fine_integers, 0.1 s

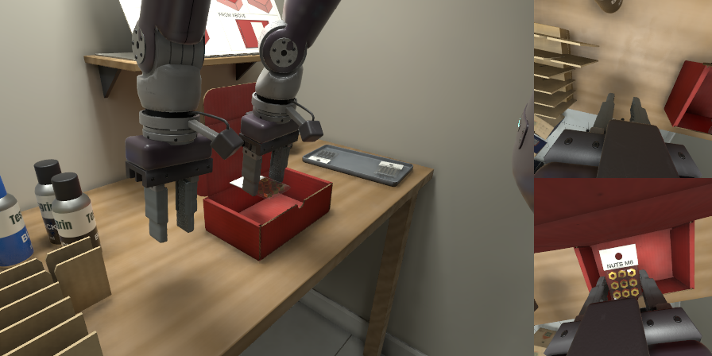R 484 53 102, 16 -3 -99, -1 -100 3, 57. L 473 248 103, 0 10 -99, 0 -99 -10, 31. Base. Camera 129 446 347, 60 -68 -41, -75 -67 2
48364,5301,10204,31022,-54,2544,5741,47325,24791,10312,-30382,75,6,3089,0,0,0

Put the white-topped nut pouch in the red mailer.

48613,6446,10005,31102,344,2608,5503,47313,24786,10315,-30376,74,7,3089,-3,10,0
